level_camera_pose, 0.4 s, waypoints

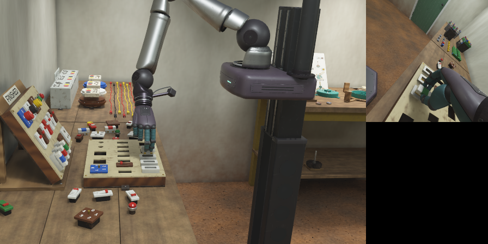R -89 472 1283, -1 100 0, 20 0 -98, 15, tips 16 32 124, 24 62 125, 6 61 125, -10 43 56, -22 42 51. Base. Camera 559, 2 28 96, 100 -6 0
R478618571499600500520500402015t500500500i500500500m500500500r500500500l500500500 B500500500

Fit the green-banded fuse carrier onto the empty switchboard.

R478620571499600501522501403000t502519494i498492498m500491496
